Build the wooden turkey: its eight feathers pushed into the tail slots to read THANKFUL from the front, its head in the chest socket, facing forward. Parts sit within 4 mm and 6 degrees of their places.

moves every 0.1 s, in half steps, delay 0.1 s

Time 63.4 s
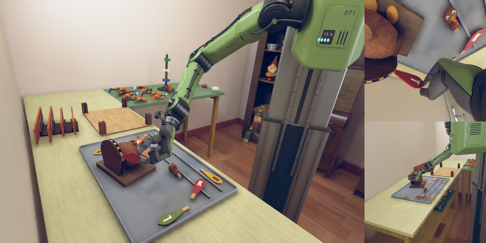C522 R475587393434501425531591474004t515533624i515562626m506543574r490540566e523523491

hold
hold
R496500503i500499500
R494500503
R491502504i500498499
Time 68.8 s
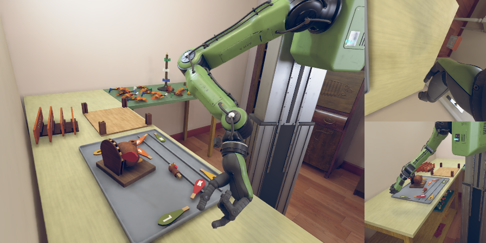C522 R521586339426546451567554449017t515524625i515569626m506543574r490540566e513521434

R493498530494564464500
R494498532492566465500
R494498532490566469500
R494498532488566470500
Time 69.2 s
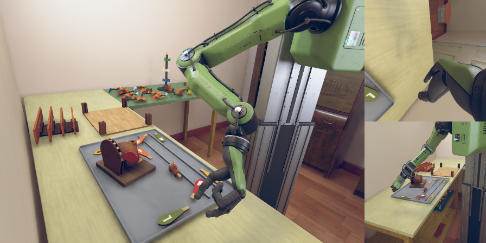C522 R520587347424563484546536419017t515524625i515569626m506543574r490540566e512520433

R493498535487566471500
R493500537483566473500
R493502537481566474500
R493502537481568477500
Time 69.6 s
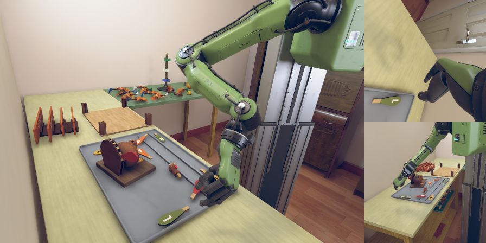C522 R519587355436576508513521403017t515524625i515569626m506543574r490540566e511518433

R495504541479568478500
R495504541477566479500
R494504544475566482500
R495506545476568484500
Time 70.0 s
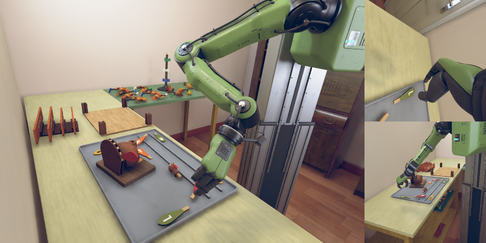C522 R518589365459589522461505408017t515524625i515569626m506543574r490540566e509515435

R497508544474568485500
R498508546473568486500
R498508546472566489500
R498510546470566490500
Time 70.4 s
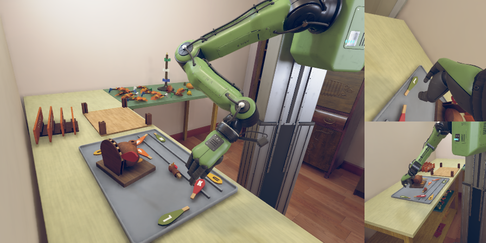C522 R518591375479596519422495437017t515524625i515569626m506543574r490540566e510515439

R499512548469566491500
R500514549470566493500
R502516548471566495500
R503522547469568496500
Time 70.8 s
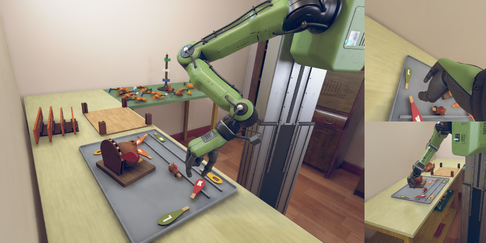C522 R519593384490599506403491477017t515524625i515569626m506543574r490540566e512517444

R505526546469566496500
R506536543472564496500
R504548537476558496500
R504554521488538496500
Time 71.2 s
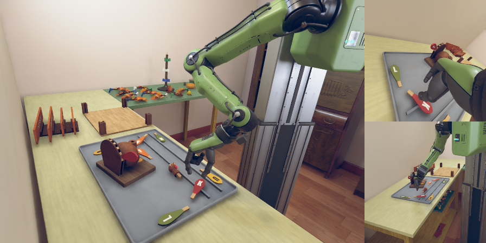C522 R519602394491599487405496531017t515524625i515569626m506543574r490540566e521524453

R501548506500516496500
R500530500
R500510500502500499500
hold
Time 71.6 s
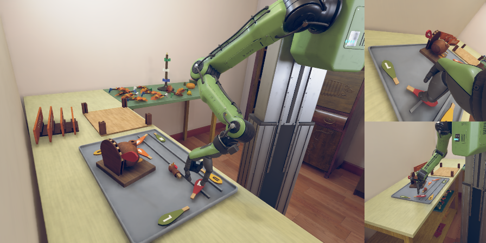C522 R520608394493599488408498538017t515524625i515569626m506543574r490540566e525529453

hold
hold
R504516495501502497500
R506530491501504494500
R506534491504504495500
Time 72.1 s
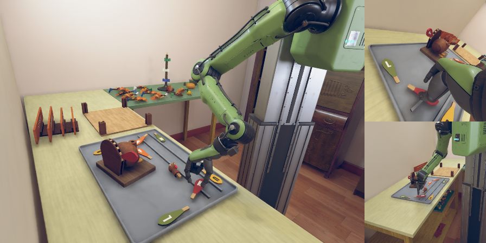C522 R520611394494599488408499539017t515524625i515569626m506543574r490540566e526530453

R504530495505502497500
R502522499505500497500
R500514500503500498500t500505500i500495500
Rt500506500i500494500
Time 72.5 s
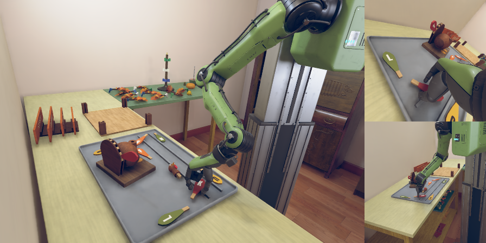C522 R521616393496600491408500540017t515525625i515569626m506543574r490540566e531535451

Ri500494500
R500500500t500505500i500494500
Rt500504500i501495500
Rt500501499i500497499
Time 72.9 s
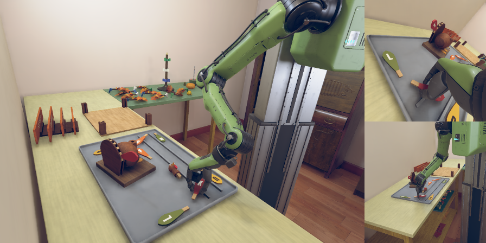C522 R521617393497600492408500540007t515531625i515562626m506543574r490540566e531536451

R499500498500502500500t500505498i501493498m500500499r500500499
R495500496495512503500t501509497i501490497m500500497r500500497
R491500494488524507500t501510497
R486500490483534511500t501510497m500500497r500500497
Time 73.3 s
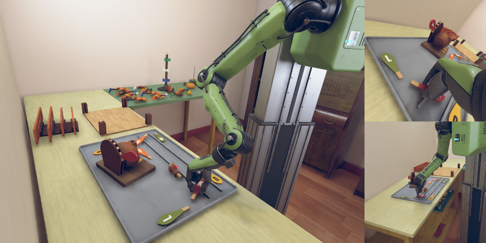C522 R520617392493599488412500548006t515531624i515561626m506543572r490540564e532537450

R481502488481536512500m500500497r500500497
R480504487486530511500i502490497m500500497r500500497
R480504487491522508500m500500497r500500497
R485502488494512506500t501510498m500500497r500501497
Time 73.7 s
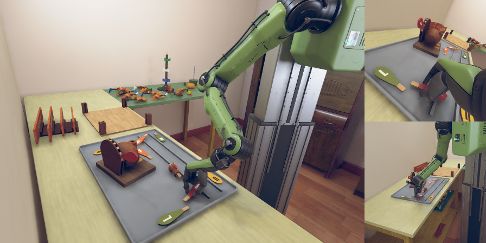C522 R516617389483597481424500565006t515531624i516561626m506544569r490541560e532539447

R489502493497504502500t501507498i501492497r500500498
Rt500503499i500497499m500500501r500500501
Rt500499500i500501500m500500502
Rt500498500i500502500r500500502
Rt500497500i499503500
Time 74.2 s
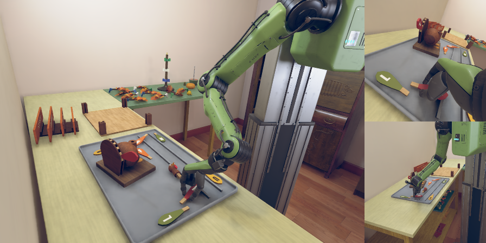C522 R514618388481596479426500567008t515530624i516562626m506544568r490541559e533540445

Rt500496500i499504500
R501498502t500489500i499513500m500500502r500499503
R505498504t500491500i500511500r500499504
R507498507m500500502r500500504
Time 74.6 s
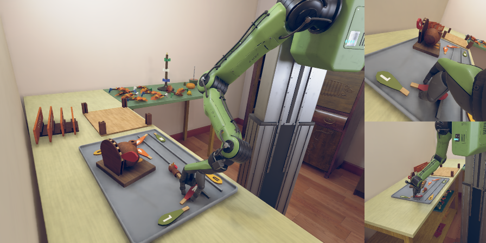C522 R514618388481596479426500567021t515522624i515571626m507544569r490540562e532539446

R511498510502500499500m500500504
R513498513r500500502
R515498517503500498500
R515498517503500498500
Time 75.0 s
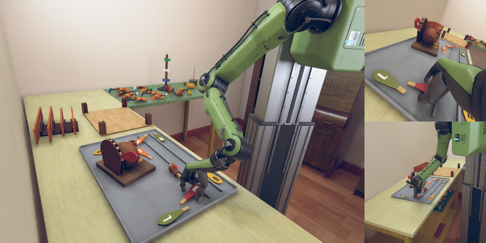C522 R516617391482596480426500567026t515518624i515575626m507544573r490540566e533539448

hold
R504500502
R500500500
hold
hold
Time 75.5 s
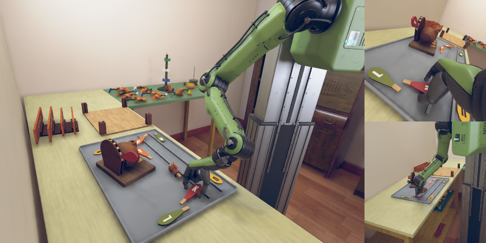C522 R518617392483597481426500567026t515518624i515575626m507544574r490540566e533539449

hold
R508500509500504500500
R517500516500508500500
R517500516502508499500
R513500513t500504501i500495500
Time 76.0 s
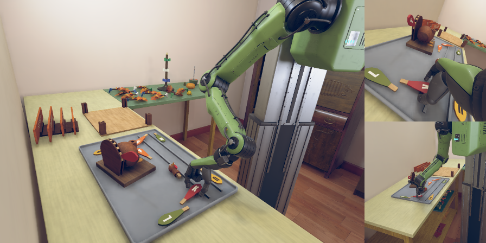C522 R520617395482597482429500570026t515518624i515575626m507544574r490540566e535540450

R508500509t500511501i500488500
Rt500505499i500495499
Rt500502499i500498499
Rt500506498i500494498
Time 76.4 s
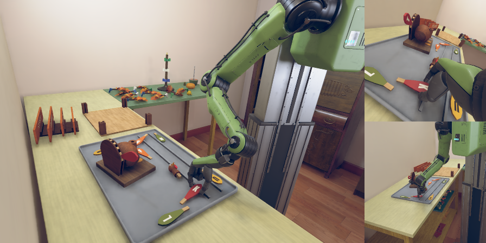C522 R521617396483597483429500571019t515523624i515570625m507544574r490540566e535540451

Rt501511498i501488498m500500497r500500497
Rt501515497i502485497
R501500502m500500497r500500497
Rm500500497r500500497
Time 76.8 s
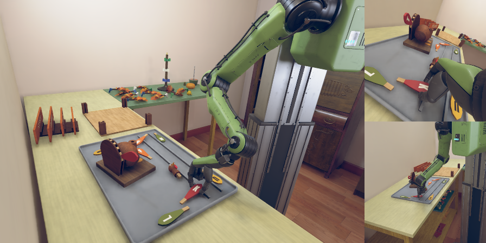C522 R521617396483597483429500571017t515524624i515568625m507544571r490540563e535539451

Rm500500497r500500497
Rm500500497r500500497
R502498499t501517496i502484496m500500497r500501497
R502486499t502524493i503477492m500500497
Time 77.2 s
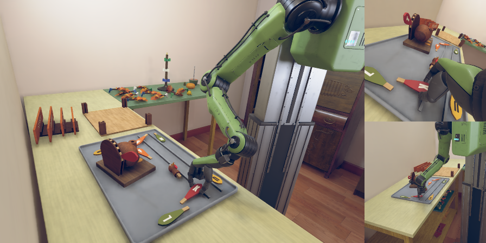C522 R521617396483597483429500571017t515524624i515568625m507544567r490540559e535539451

R500472500498498504500t502525493i503476492m500500497r500501498
R495464491499488503500i504476492r500501498
R486462478501474502500t502525492m500501498
R474468462504458500500
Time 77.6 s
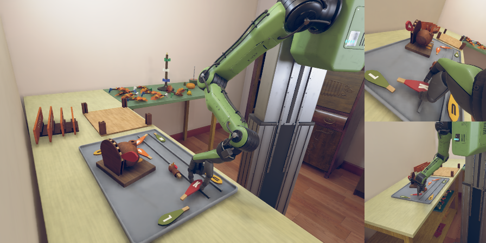C522 R520610394483597481423499564016t515525624i515568625m507544564r490542557e530535451

R464476449506444499500r499501499
R460482440509434499500
R459486434509430499500
R459488434510430501500
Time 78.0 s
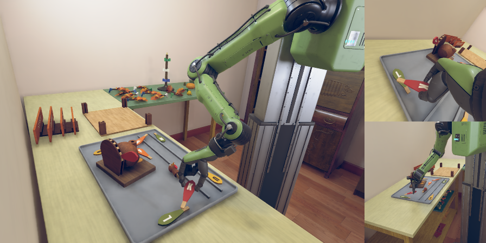C522 R512606382493598481403497523016t515525624i515568625m507545563r489543556e520526447

R461490433509430504500
R462492432510430505500
R461492430509430506500
R462490432509430506500
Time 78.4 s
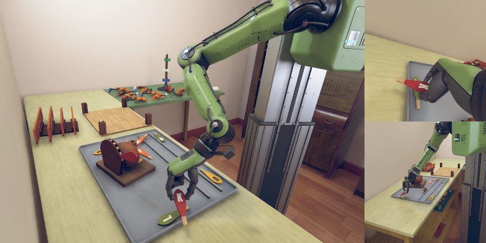C522 R504605367498599487404494471016t515525624i515568625m507545563r489543556e511516439

R462490432508430509500
R465488432506430510500
R466486434504430510500
R466486437502430511500
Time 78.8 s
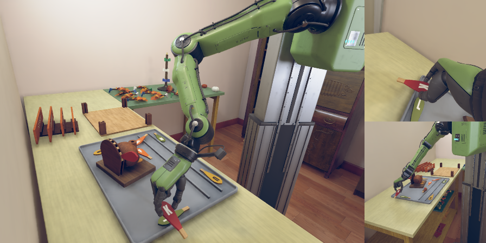C522 R496603354497600491432491427016t515525624i515568625m507545563r489543556e506508431

R468484440499430514500
R471480445496430517500
R471476450492430517500
R471472457488432519500
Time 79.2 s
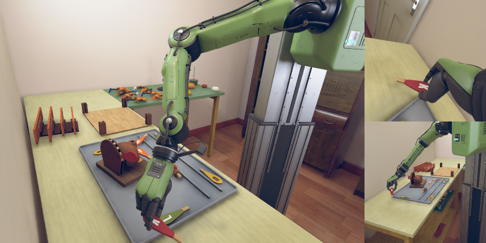C522 R490599343492599488472486405016t515525624i515568625m507545563r489543556e504505427

R473468465484434519500
R475464471479436523500
R479460478475438525500
R481456484472440527500
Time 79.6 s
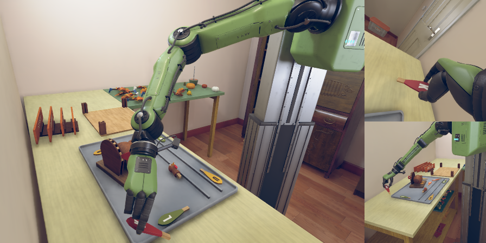C522 R483590335486593467529472408016t515525624i515568625m507545563r489543556e504506423

R482452490468442529500
R484448493465446531500
R487444498463448532500
R489440502463450535500
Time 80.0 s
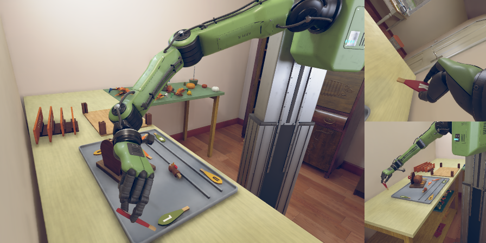C522 R479579332485578439568464437016t515525624i515568625m507545563r489543556e505507420

R491438505459454537500
R494440509458458535500
R497444511461464531500
R498452508469472526500
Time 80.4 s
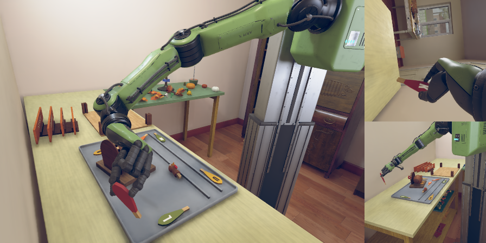C522 R478565333491553416592471472016t515525624i515568625m507545563r489543556e505507417

R499466506478482518500
R500482504487490510500
hold
hold
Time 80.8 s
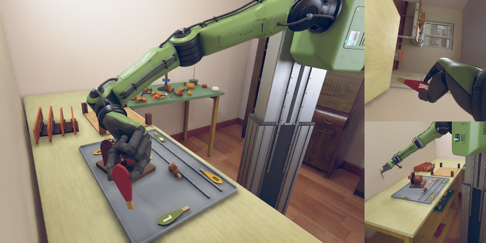C522 R478560334494543410596477483016t515525624i515568625m507545563r489543556e505507417

hold
B500500497
R502500499 B500500487
B500500471
R498500504 B500500456
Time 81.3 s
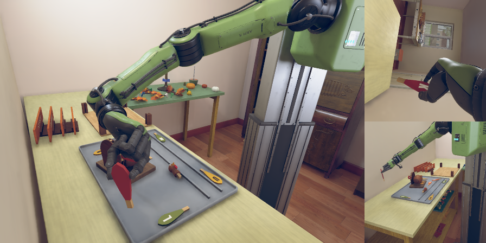C522 R475560337492543410595477481016t515525624i515568625m507545563r489543556e504507421

B500500444
R498500504 B500500435
R500500503 B500500429
B500500426
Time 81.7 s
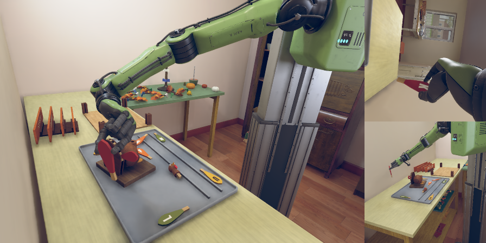C522 R458561364477543413591477464016t515525624i515568625m507545563r489543556e501507444

B500500426
B500500430
B500500436
B500500447
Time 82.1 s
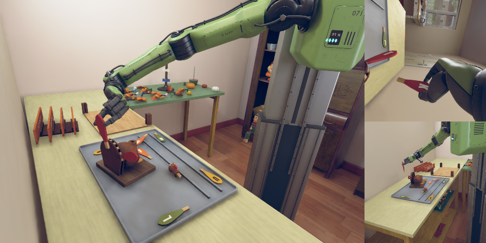C522 R445561402459543420581477446016t515525624i515568625m507545563r489543556e503507469

B500500459
R500500496 B500500474
B500500488
R501500494
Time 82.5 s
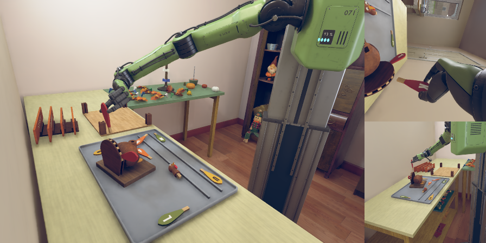C522 R441560421451543425575477438016t515525624i515568625m507545563r489543556e506507479

hold
hold
R500498500
hold
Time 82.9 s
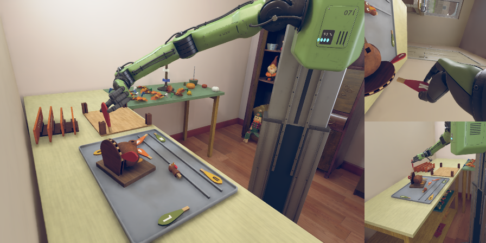C522 R441560421450543425575477438016t515525624i515568625m507545563r489543556e506507479

hold
hold
R504502489497500501500
R509506480495500504500
R509516487494502506500
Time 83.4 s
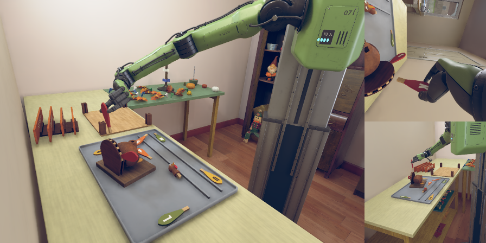C522 R442561419450542424575477438016t515525624i515568625m507545563r489543556e506508479

R510524499494504506500
R508518502495502504500
hold
hold
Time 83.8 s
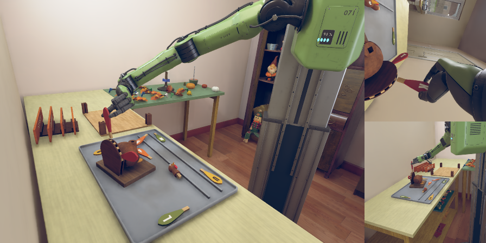C522 R443564418448538423575477438016t515525624i515568625m507545563r489543556e508511479

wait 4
R499498502
hold
hold
R500500500
hold
hold
R498502504498502504500
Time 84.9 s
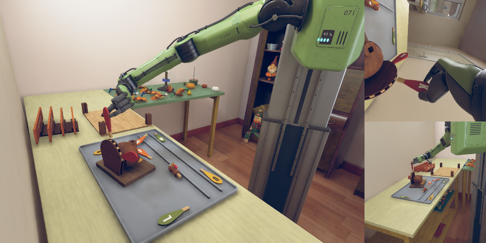C522 R443564419448538424575477438016t515525624i515568625m507545563r489543556e508511479

R498504508493502508500
R497504510491502509500
R499504506492504507500
R500506504495502504500
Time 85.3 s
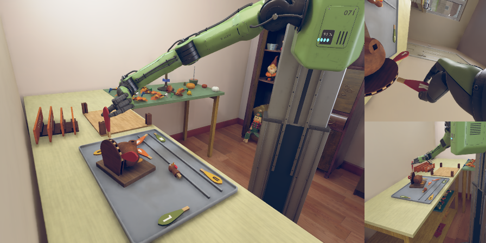C522 R442565420444531423575478437016t515525624i515568625m507545563r489543556e509514478

R502504501498502504500
hold
hold
hold
R503504499
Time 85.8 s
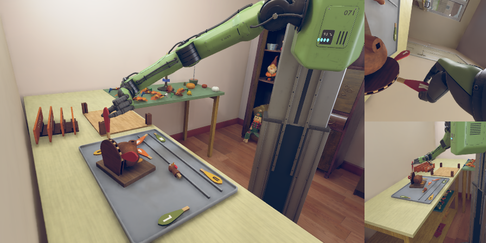C522 R442565420443529423575479437016t515525624i515568625m507545563r489543556e509515478

R503508499499502502500
R504508500
R503506499
R503504499
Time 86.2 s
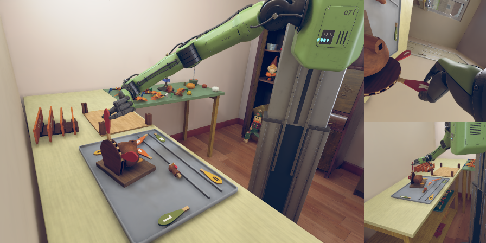C522 R443567420442528423574479436016t515525624i515568625m507545563r489543556e510516478

R503504499499500502500
R503504499
R500506500
R500504500500502500500
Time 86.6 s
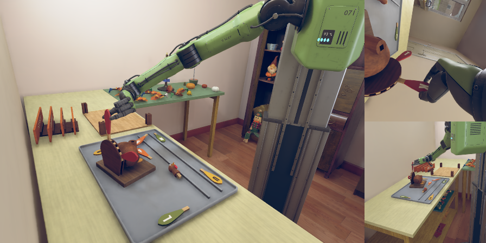C522 R443567420442528423574479436016t514525624i515568625m507545563r489543556e510517478

hold
hold
hold
hold
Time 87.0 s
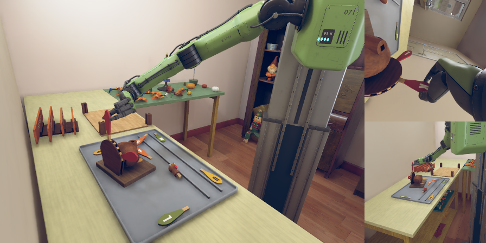C522 R443568420441528424574479436016t514525624i515568625m507545563r489543556e510517478

hold
R499508502502500505500t503526492i504473490
R499514502503502511500t503527491i504472489
R499516502502504508500t503528490i505471489
R500516500500506504500
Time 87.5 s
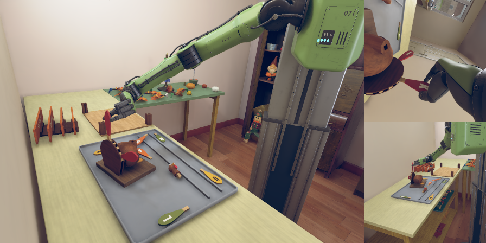C522 R443569421440525424574483435016t514525624i514568625m507545563r489543556e511518478

R501518498
R500522500502506501500
hold
R497516501t508528491
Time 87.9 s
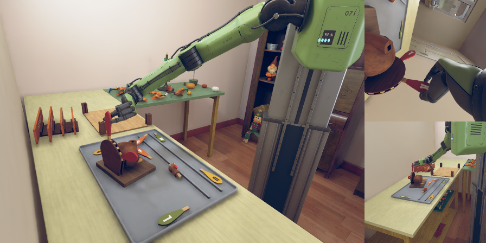C522 R443571420438524425573484434016t510526624i515568625m507545563r489543556e512520477

hold
hold
hold
R496510495500504500500t505514497i502485496
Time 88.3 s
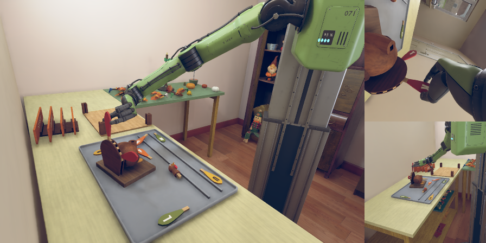C522 R443571420437524426573484434016t510525624i515568625m507545563r489543556e512520477

R491512491499508502500t499500500i500499500
R491510491t499499500i500502500
Rt499498500i500502500
Rt500497500i500503500
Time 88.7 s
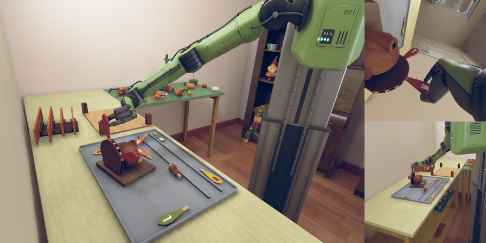C522 R442572419435523428571485431020t509523624i514571625m507545563r489543556e512521476

R500498500t502495500i500504500m500499503r500499502
Rt504497500i501502500m500499506r500499505
R497494501500498500500t504499500m500500506r500499506
R496478503498494499500t503501500m500500506r501499506
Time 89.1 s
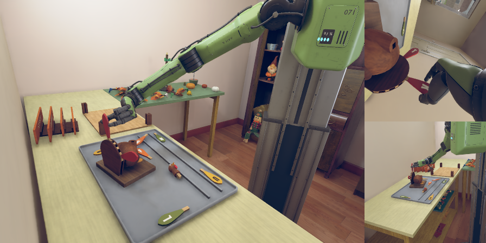C522 R442572419435523428571485431024t513519624i515574625m507544568r489541560e512520476

R494460506497490501500t502505500i500496500m499500506r501499506
R492452507495488502500t501512500i500488500
R492452507492490502500t501512500i500488500
R496470503489494508500t501503499i500497499
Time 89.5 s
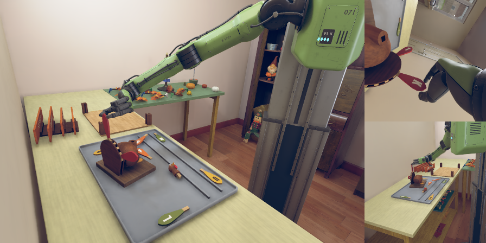C522 R440563420440520422576483437009t515529624i515564626m506544574r490540566e509516476

R500490500485500510500t501508498i501492497m500500498r500500498
R502502501484504512500t500498500i500499500m501500500r500499500
R501506498487504511500t500504499i500494499m500500499r500500499
R502510496494504506500t501509497i502490497m500500497r500500497
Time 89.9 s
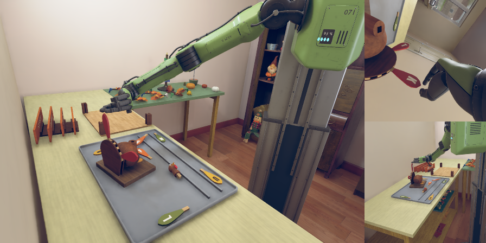C522 R440561420438507422576483438005t515532623i516559625m506544573r490540565e510520472

R504512497500504500500t501514496i502486495
R503512499505502496500m500500497r500500497
R504514500508500493500m500500497r500500497
R501514498510500494500i501492497m500500497
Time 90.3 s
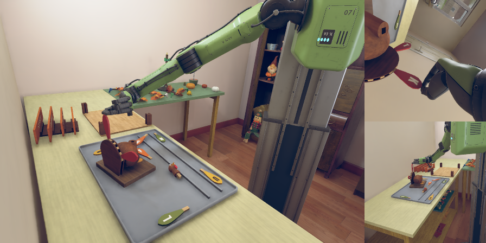C522 R441564420437510423575483437000t515540622i517552622m506544569r490540561e510521473

R501514498511502492500i501493498m500500497r500500497
R501516498t503504499i501495498m500500497r500501497
Rt503501500i500497499m500500497
Rt503498501i500499500m500500497
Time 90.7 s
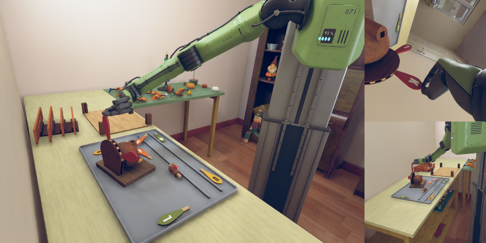C522 R441564420437514424575484435000t514539622i517553623m506544565r490541557e511519474

Rt502497501i500501501m500501499r500502499
Rt502496501i500502501m500500501r500501501
Rt500496501i500501500m500500503r500500502
R500510500t500498501i500499500m500500502r500499503
